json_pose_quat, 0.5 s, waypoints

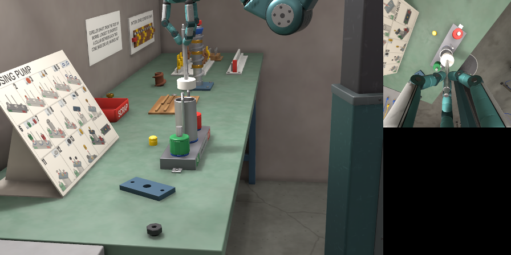R 309 364 305, 0 -1 -100, -24 -97 1, 6, tips 0 -12 152, 9 5 152, -10 6 152. Base. Camera -1020 489 477, 95 -10 -29, -11 -99 -3
{"arm": {"position": [0.309, 0.364, 0.305], "rotation": [0.007, 0.993, -0.122, 0.000], "gripper": 0.006, "thumb": [0.000, -0.012, 0.152], "index": [0.009, 0.005, 0.152], "middle": [-0.010, 0.006, 0.152]}, "base": [0.000, 0.000, 0.000]}

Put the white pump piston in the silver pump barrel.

{"arm": {"position": [0.314, 0.362, 0.285], "rotation": [0.001, 0.990, -0.140, -0.001], "gripper": 0.000, "thumb": [0.000, 0.003, 0.145], "index": [-0.008, -0.005, 0.141], "middle": [0.008, -0.005, 0.140]}}
